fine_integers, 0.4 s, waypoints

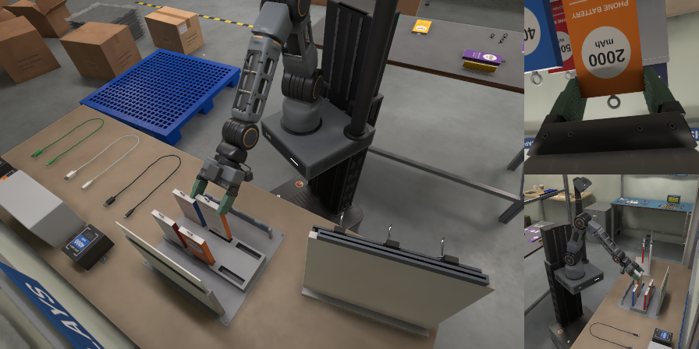R 527 231 201, 75 33 -57, -40 92 0, 78. Base. Camera 596 670 786, -29 -57 -77, -84 53 -7
52685,23084,20096,-4508,21443,2322,7751,0,0,0

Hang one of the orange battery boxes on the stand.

40315,30499,25181,-5587,21230,2809,7629,0,1,0
